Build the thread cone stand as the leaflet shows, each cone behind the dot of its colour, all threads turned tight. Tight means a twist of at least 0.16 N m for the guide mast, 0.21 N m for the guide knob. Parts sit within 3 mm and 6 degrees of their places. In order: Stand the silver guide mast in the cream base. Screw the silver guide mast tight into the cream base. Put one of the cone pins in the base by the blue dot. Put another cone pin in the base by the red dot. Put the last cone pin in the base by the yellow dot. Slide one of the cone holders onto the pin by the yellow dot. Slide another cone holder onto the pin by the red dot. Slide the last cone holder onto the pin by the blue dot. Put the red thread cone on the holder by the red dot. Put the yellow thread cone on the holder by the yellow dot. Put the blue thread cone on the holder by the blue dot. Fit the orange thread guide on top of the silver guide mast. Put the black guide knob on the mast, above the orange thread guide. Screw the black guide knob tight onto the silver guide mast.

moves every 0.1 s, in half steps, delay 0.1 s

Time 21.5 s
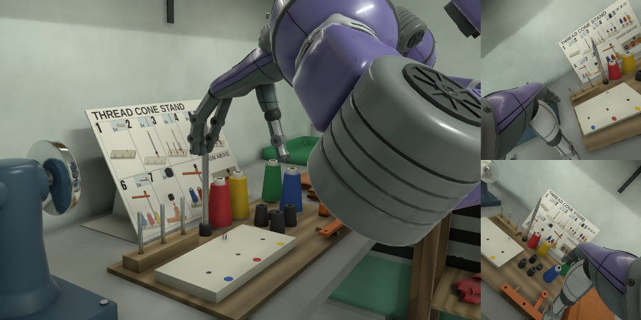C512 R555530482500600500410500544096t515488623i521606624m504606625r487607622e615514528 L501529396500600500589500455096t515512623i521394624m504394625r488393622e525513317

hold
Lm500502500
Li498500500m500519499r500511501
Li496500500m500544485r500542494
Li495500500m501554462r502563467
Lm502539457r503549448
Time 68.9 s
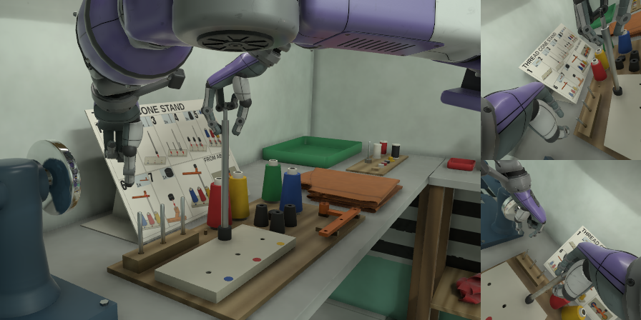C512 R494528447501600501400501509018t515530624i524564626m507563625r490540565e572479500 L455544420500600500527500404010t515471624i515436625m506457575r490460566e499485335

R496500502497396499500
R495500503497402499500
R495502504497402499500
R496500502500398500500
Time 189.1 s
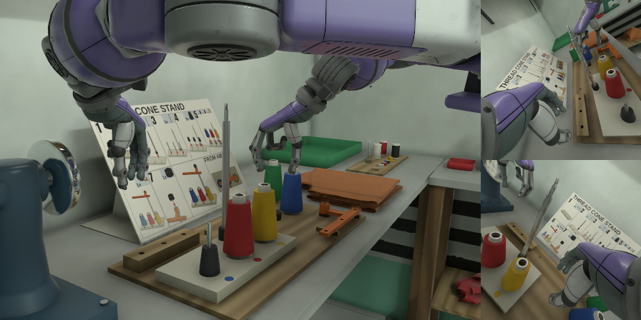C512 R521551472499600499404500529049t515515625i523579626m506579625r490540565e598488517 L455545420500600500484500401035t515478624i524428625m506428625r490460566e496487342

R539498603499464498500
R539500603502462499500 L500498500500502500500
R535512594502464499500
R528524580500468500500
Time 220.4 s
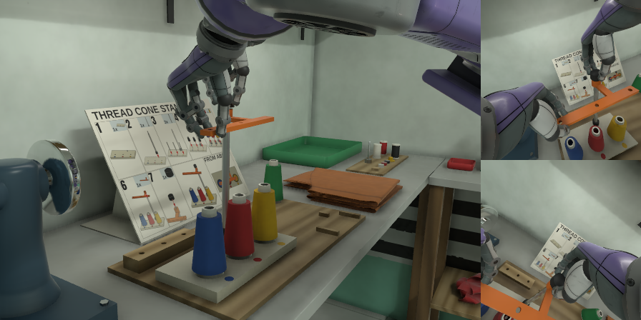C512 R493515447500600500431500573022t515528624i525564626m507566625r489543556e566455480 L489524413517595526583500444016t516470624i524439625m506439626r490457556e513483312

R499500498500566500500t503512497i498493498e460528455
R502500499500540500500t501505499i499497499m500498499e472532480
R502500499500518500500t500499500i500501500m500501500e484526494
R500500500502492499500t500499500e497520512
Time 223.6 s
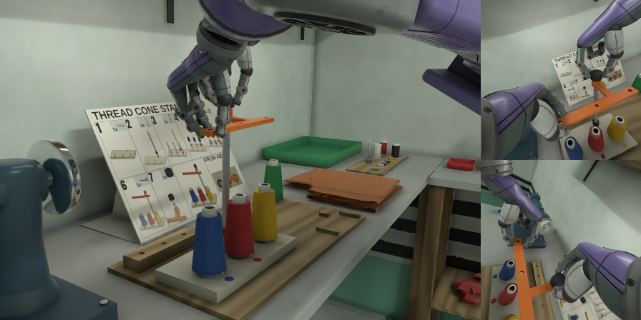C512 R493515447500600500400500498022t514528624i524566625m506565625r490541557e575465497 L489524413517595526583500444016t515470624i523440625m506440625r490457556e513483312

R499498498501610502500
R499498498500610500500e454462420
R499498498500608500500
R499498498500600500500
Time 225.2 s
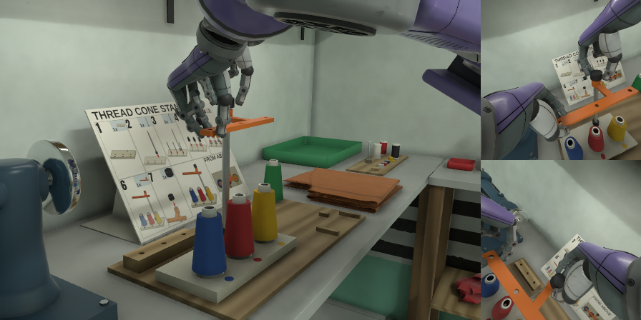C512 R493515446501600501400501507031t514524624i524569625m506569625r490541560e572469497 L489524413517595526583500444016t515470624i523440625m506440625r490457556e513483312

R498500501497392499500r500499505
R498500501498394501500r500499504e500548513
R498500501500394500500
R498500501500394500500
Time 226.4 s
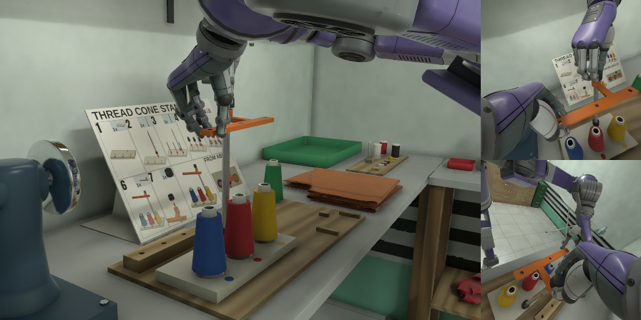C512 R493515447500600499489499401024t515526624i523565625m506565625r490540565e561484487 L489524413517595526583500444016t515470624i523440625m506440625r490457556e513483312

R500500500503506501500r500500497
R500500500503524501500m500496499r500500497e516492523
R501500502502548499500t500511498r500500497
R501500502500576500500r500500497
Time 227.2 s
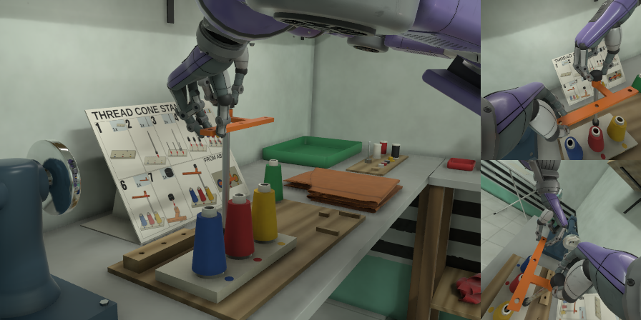C512 R493515447500600501417501444022t515528624i524565625m506565625r490541557e574476501 L489524413517595526583500444016t515470624i523440625m506440625r490457556e513483312

R500500500499600503500
R500500500500604500500r500501499e491438469
R500500500500604500500
R500500500501606502500
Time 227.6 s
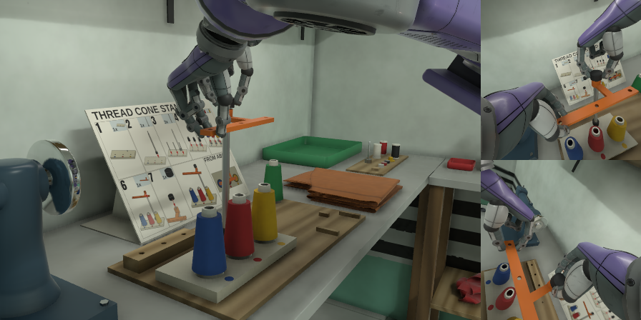C512 R493515447501600501401501512022t515528624i524565625m506565625r490542556e573464496 L489523413517595526583500444016t515470624i523440625m506440625r490457556e513483312

R500500500499608503500e459462429 Lm500505498
R500498500499606503500
R500498500500600500500
R499498498500580500500
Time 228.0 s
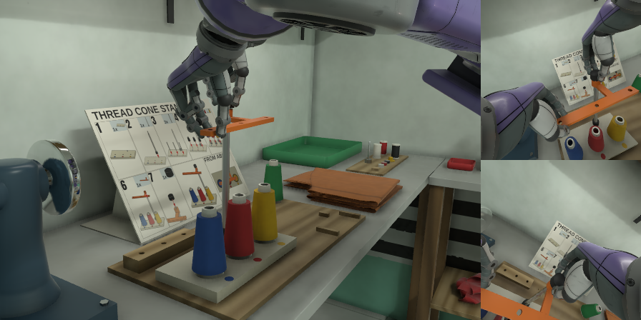C512 R493515447500600500435500576022t515528624i524565625m506565625r490542556e564459481 L489524413517595526583500444016t515470624i523440625m506440625r490457556e513483312

R500498500500554500500t501509498i499495499m500496499r500501500e469518459
R502498499500530500500t500502500i500499500m500499500r500501500
R500500500500508500500t500499500i500501500m500501500r500499500
R500500500502482499500t500499500i500502500m500501500r500499500
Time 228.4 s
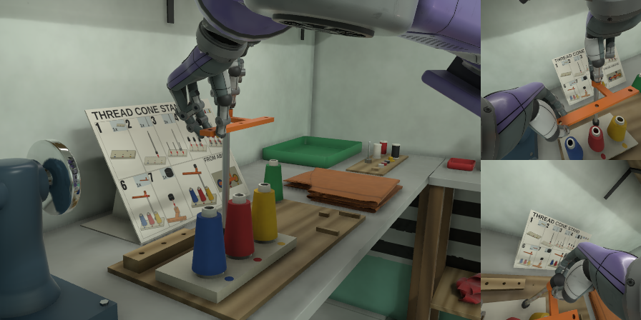C512 R493515446500600500456500590025t515526625i524566626m506566626r490543556e560462475 L488524413517595526583500444016t515470624i523440625m506440625r490457556e513484312

R500500500500456500500t501498500i500502500m500502500
R501500502500424500500i500503500m500503500
R501500502499402498500t500498500e548510581
R501500502499392498500r500500502
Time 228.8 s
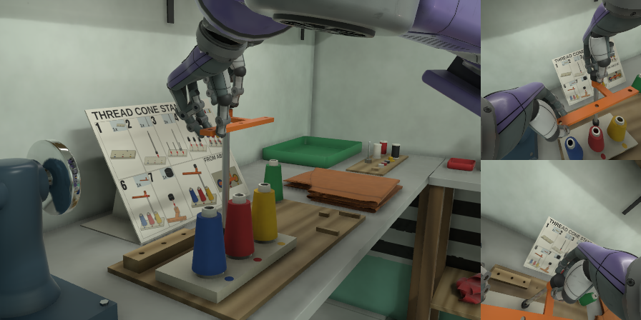C512 R493515447500600500420500560030t515524625i524569626m506569625r490542556e566463486 L489524413517595526583500444016t515470624i523440625m506440625r490457556e513484312

R500500500499394498500
R500502500500392500500r500499505e544544568
R500502500498392501500r500499505
R500500500497394499500r500499505
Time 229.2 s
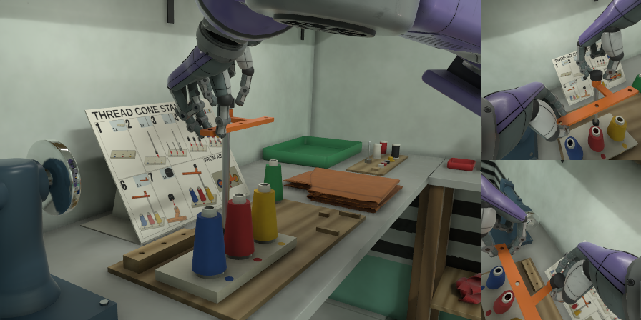C512 R493515447500600501401500490031t515524624i524570626m506569625r490541561e574471499 L489524413517595526583500444016t515470624i523440625m506440625r490457556e513484312

R498500501497394499500r500499504
R498500501499398498500r500499503
R498502501500396500500m501501500r500500502e464544477
R497500499500392500500
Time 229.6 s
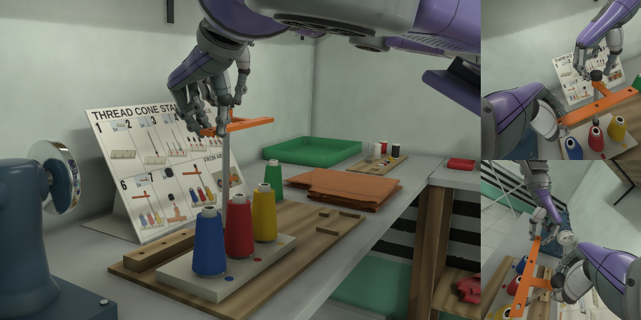C512 R493515447501600501433501426031t515524625i524570626m506570625r490540565e571481499 L489524413517595526583500444016t515470624i523440625m506440625r490457556e513484312

R499500498500394500500t500503500i500496500m500497500r500500501
R501500497500414500500t500506500i500494500m500495500
R499500498500438500500i500494500m500495500
R500500500500466500500t499500500m500495500
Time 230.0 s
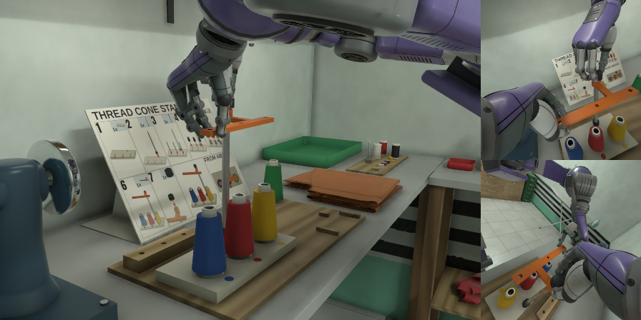C512 R493515447500600500486500401025t516526625i524566626m506566626r490540566e561485488 L489524413517595526583500444016t515470624i523440625m506440625r490457556e513484312

Rt500505499i499497499m500498499
R501500502502512499500t500511497i499495498m500497498r500500498
R499502503502538499500t501516496i499493498m500495498r500500497e529496537
R501500502501570502500t501516496i499492498m500494498r500500497
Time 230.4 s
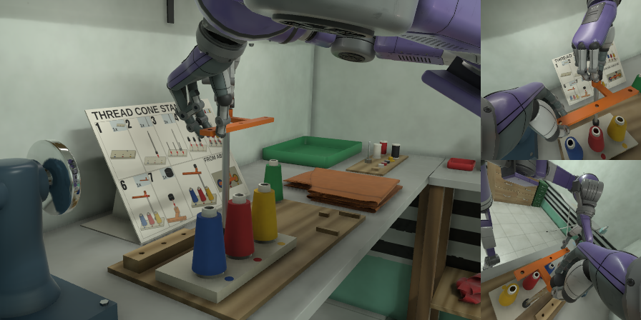C512 R493515447500600500481501402023t515527624i524565626m506565625r490540564e562484489 L488524413517595526583500444016t515470624i523440625m506440625r490457556e513484312

R501500502501594502500r500500497
R500500500501606502500t502514496r500500497e557470557
R500500500499608503500r500500497
R500500500499608503500r500500497
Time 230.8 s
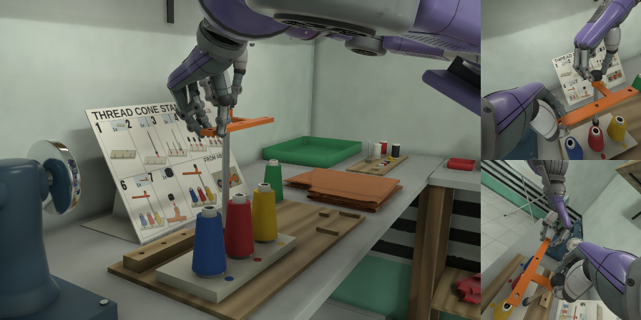C512 R493515447500600501423501436022t515528624i524565626m507565625r490540560e573479500 L489524413517595526583500444016t515470624i523440625m506440625r490457556e513484312

R500500500498604501500e516436497
R500500500498606501500m499493497r500501497
R500500500498608501500
R500500500501610502500
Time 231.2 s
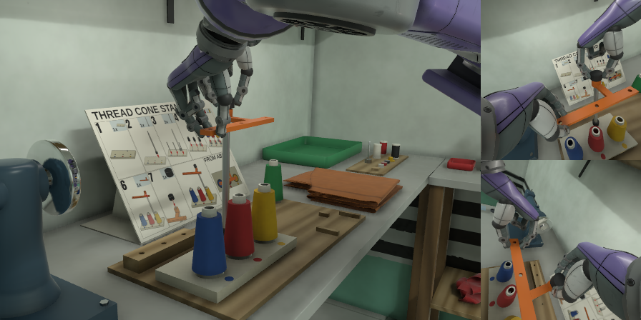C512 R493515447500600500400500504022t515528624i524565626m506565625r490541557e574467497 L489524413517595526583500444016t515470624i523440625m506440625r490457556e513483312

R500500500501610502500m500494498r500501499e457458430
R499500498501608502500
R499498498500606500500e452478415
R500498500500588500500r500501499
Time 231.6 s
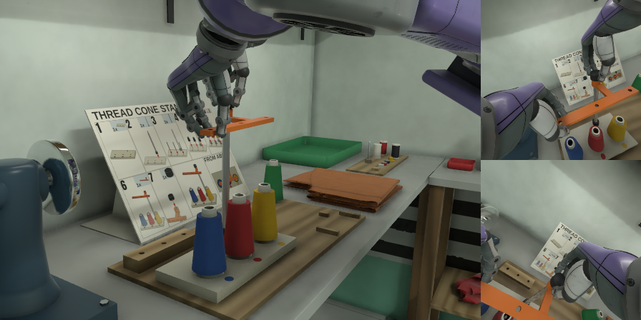C512 R493515447500600500431500572022t515528624i524565626m506565625r490542556e564461482 L489524413517595526583500444016t515470624i523440625m506440625r490457556e513484312

R500498500501562502500t501511497i498493498m500495498r500501500
R500498500501538502500t501504499i499497499m500498499e480512472
Rt500499500i500501500m500501500r500499501
R500500500500488500500m500501500r500499500e500514513
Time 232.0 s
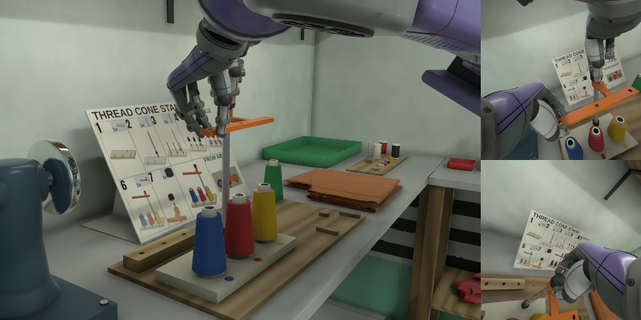C512 R493515447500600500456500590025t515526624i524566626m506566625r490543556e560462475 L489524413517595526583500444016t515470624i523440625m506440625r490457556e513483312

R500500500500464500500t500499500i500502500m500502500
R501500502499434498500t500498500i500502500m500502500
R501500502499408498500t500497500i500503500m500503500
R501502502499394498500t500498500
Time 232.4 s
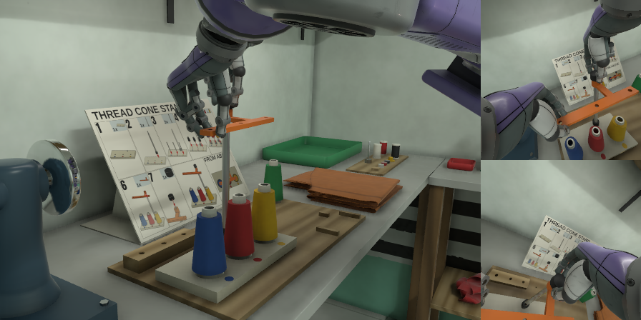C512 R493515447500600500424500564030t515524624i524569626m506568625r490542556e565464485 L489524413517595526583500444016t515470624i523440625m506440625r490457556e513483312

R500500500500392500500i500502500r500500502
R500502500500392500500r500499505
R500502500499392498500t500501500r500498506
R500500500497392499500r500499506
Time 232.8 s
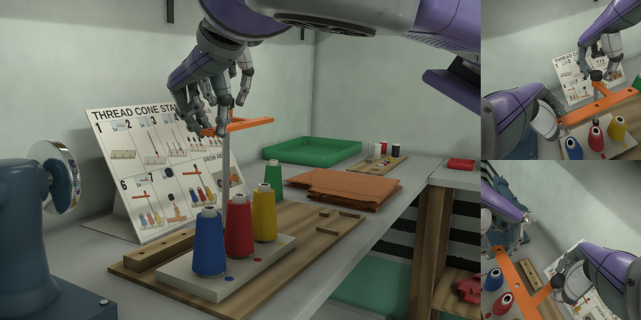C512 R493515447501600501400501495032t515523624i524570626m506570625r490541561e573472499 L489524413517595526583500444016t515470624i523440625m506440625r490457556e513484312

R498500501497392499500i499499500r500500505
R498500501497392499500
R498500501499392498500e472542480
R499502498500390500500e456524459
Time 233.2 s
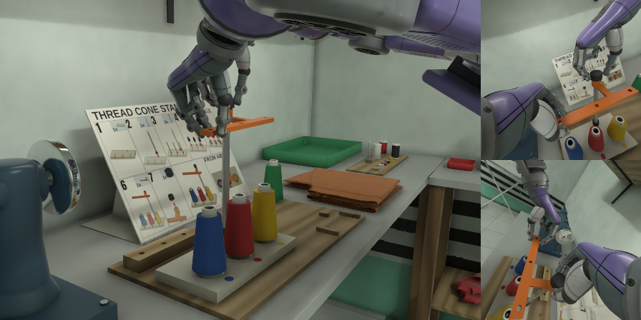C512 R493515447501600500431501428031t515524624i523570626m506570625r490540565e571483500 L489524413517595526583500444016t515470624i523440625m506440625r490457556e513484312

R499500498500392500500t500502500i500496500m500498500
R499498498498412501500t500505500i500494500m500495500
R499500498500434500500t500505500i500494500
R500502500500464500500t500499500i500498500m500495500
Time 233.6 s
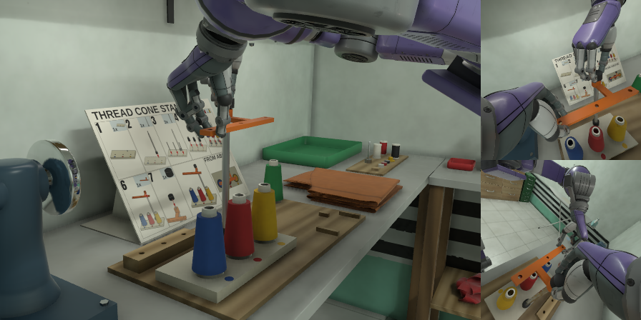C512 R493515447500600499486500401025t516526625i524566626m506566626r490541566e561485488 L489524413517595526583500444016t515470624i523440625m506440625r490457556e513483312

Rt500504499i500496499m500499499
Rt500510497i500494498m500498498r500500499
Rt500516496i499492498m500496498r500500497
R500500500t500516496i499491497m500494498
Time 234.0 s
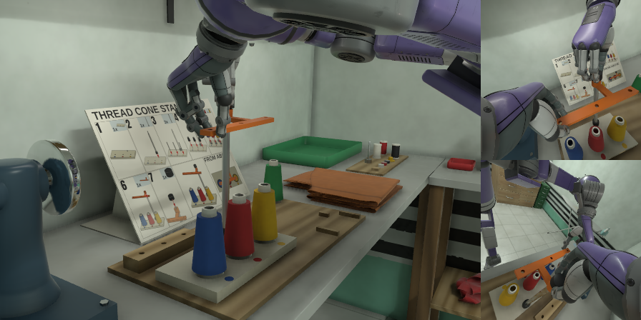C512 R493515447500600500492500400023t515527624i524565626m506565625r490541564e560485486 L489524413517595526583500444016t515470624i523440625m506440625r490457556e513483312

Rt501515496r500500497
R500500500501508502500r500500497
R500498500503526501500e519496526
R500498500503552501500r500500497
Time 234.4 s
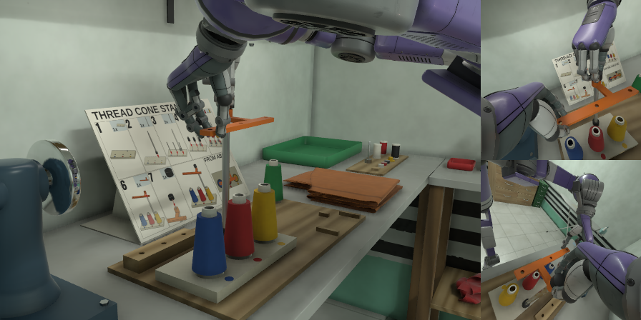C512 R493515447500600500485500401023t515527624i525564625m506565625r490541560e562485488 L489524413517595526583500444016t515470624i523440625m506440625r490457556e513483312

R500498500500580500500e549486560
R500500500498596501500i498492498r500501497
R501498502499604503500 Lt500488497i500505498m500504499
R500498500499606503500e541446529
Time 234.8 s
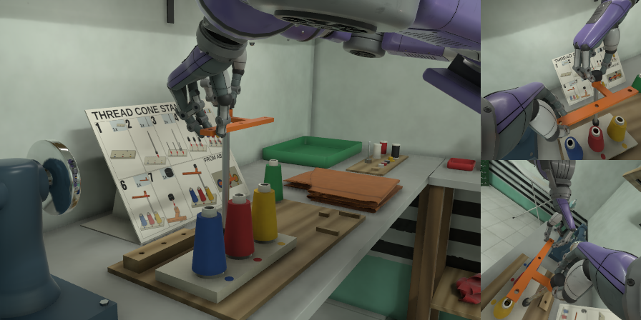C512 R493515447500600501430501428022t514527624i524564626m506565625r490541557e572481500 L489524413517595526583500444016t515470624i523440625m506439625r490457556e513483312

R502498499498608501500t503514496r500501499
R502498499498606501500
R500498500498606501500
R499498498501608502500e474444451
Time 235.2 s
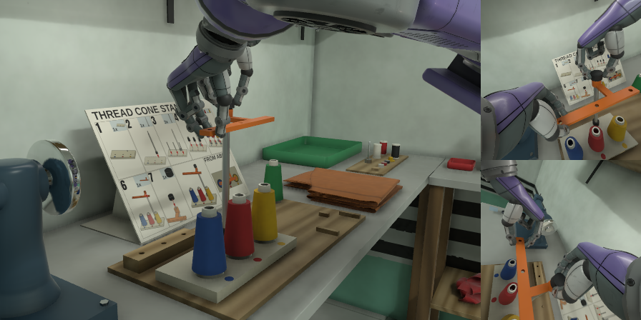C512 R493515447500600500400500494022t514528624i524565626m506565625r490542556e574469499 L488524413517595526583500444016t515470624i524439625m507439626r490457556e513483312

R499498498501608502500 Lm499506497
R499498498501608502500
R500498500500610500500t504514496r500501499e450472415
R501498497500596500500
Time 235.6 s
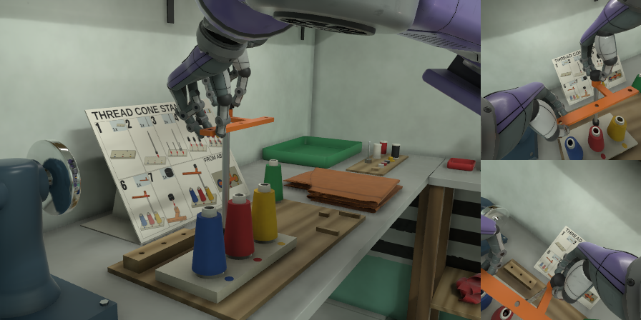C512 R493515447500600500423500564022t515527624i524564626m506565625r490543556e566461485 L489524413517595526583500444016t515470624i524439625m506439625r490457556e513483312

R501498497500576500500
R502498499500550500500t502508499i499495499m500497499
R502498499500526500500t500501500i500499500m500499500
R501498497500502500500t500499500i500501500m500501500
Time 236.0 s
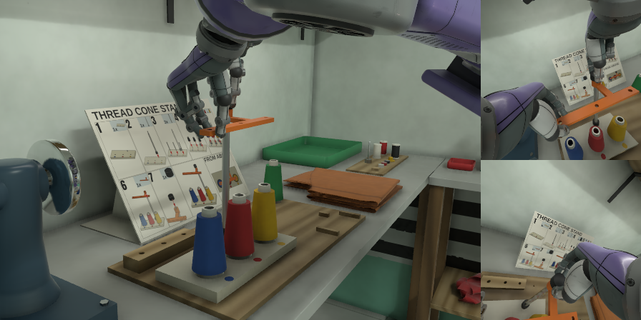C512 R493515447500600501453499588024t515527624i525565626m506566625r490543555e560461475 L488524413517595526583500444016t515470624i524439625m506439625r490457556e513483312

R499498498500478500500t500499500i500501500m500502500
R500500500499450498500t500498500i500502500
R501500502499420498500t500498500m500502500
R501502502499400498500i500502500
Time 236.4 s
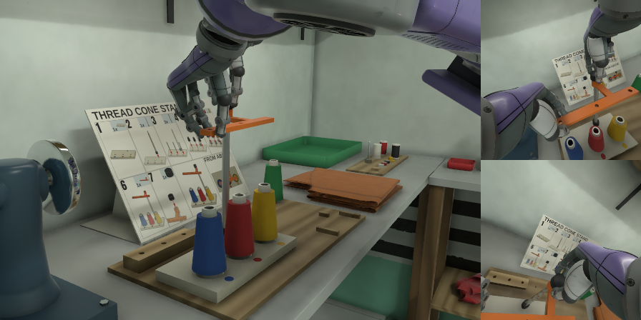C512 R493515446500600500428500569028t515525624i525568626m506568625r490543555e564462483 L489524413517595526583500444016t515470624i524439625m506439625r490457556e513483312

R501502502499392498500i500503500r500499502
R500502500499392498500r500499505e545532569
R500500500500392500500i499501499r500499505
R501500502498392501500r500499505
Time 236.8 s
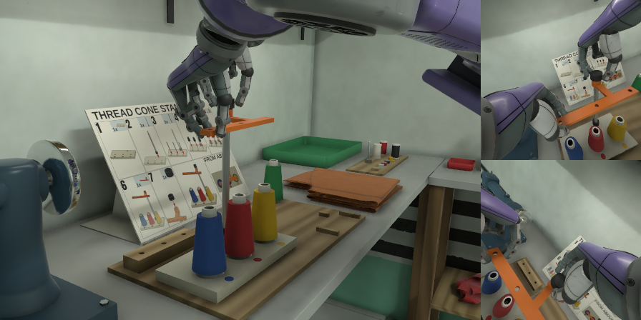C512 R493515446500600501400500500031t515524624i524570626m506569625r490542560e573468497 L489523413517595526583500444016t515470624i524439625m506439625r490457556e513483312

R499502503497396499500r500499505
R496500502499396498500r500499504
R497500499499394498500r500499503
R499500498499392498500
